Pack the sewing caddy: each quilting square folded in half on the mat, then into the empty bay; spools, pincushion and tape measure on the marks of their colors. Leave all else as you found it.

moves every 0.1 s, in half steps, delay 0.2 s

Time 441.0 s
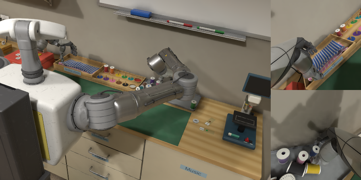C534 R561703569499598518593495537038t514524634i525578635m507578635r489578631e560637467 L408683602508599511440514421077t511496634i525403635m506402635r488402631e320602531

Rt501509500i500490500m500495500r500495500
Rt500503500i500497500m500495500r500495500
Rt500499500i500501500m500499500r500497500
Rt500505498i499499499m499498499r500496500
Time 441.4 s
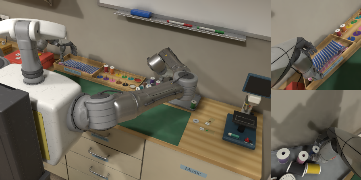C534 R561703569499598518593495537022t515531634i525570635m507570635r489569631e560637467 L408683602508599511440514421077t511496634i525403635m506402635r488402631e320602531

Rt501511497i499495499m499497499
Rt501510498
Rt500506498i499496499m500497499
Rt500507498i499496499
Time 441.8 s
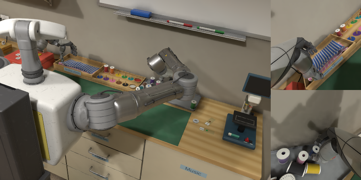C534 R561703569499598518593495537021t516533634i525570635m506570636r489565631e560637467 L408683602508599511440514421077t511496634i525403635m506402635r488402631e320602531

Rt500507498
Rt500509498i500495499m500496499r500499500
Rt500509498
Rt500509498i500494499
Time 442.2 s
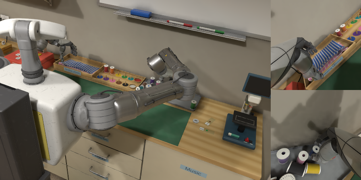C534 R561703569499598518593495537021t516533634i525570635m506570635r489565631e560637467 L408683602508599511440514421077t511496634i525403635m506402635r488402631e320602531

R499490498t500510498m500495499
R499474498t500511497
R496452499t500511497i499494498m500495498r500499500
R488434503t500512497i499493498
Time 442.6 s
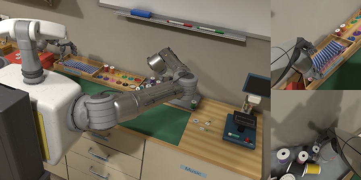C534 R560699569499598518593495537020t516533634i525569635m506569636r489564631e560636467 L408683602508599511440514421077t511496634i525403635m506402635r488402631e320602531

R468434510t500512497m500494498
R440450517500496500500t500512497
R420468519500490500500t500513496i499493498
R409484515500482500500t500513496
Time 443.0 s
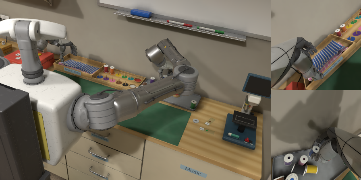C534 R553688572498598518592494538020t516533634i525569635m506569636r489563631e558630469 L408683602508599511440514421077t511496634i525403635m506402635r488402631e320602531

R407492510500476500500t500514496
R406494506500472500500t500513497e483510521
R408494505500470500500t500513497
R406496506499470502500t500513497
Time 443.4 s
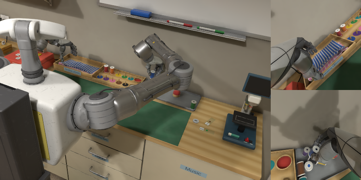C534 R533686575496598518585494552020t516533634i525569635m506569636r489563631e554630474 L408683602508599511440514421077t511496634i525403635m506402635r488402631e320602531

R407496508499472502500t500513496
R407498510501474502500t500513496
R406498512501474502500t499513496
R406498514500472500500t499513496
